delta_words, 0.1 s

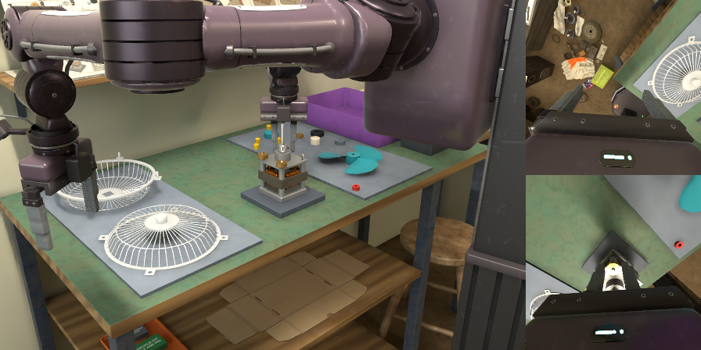R 46 466 1219, 0 100 0, 100 0 -7, 31. L -302 393 713, 0 100 0, 28 0 96, 110. Base. Camera 589, 0 41 91, 100 1 0

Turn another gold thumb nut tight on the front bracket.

R left 1 ccw 26 L right 0 B500500500
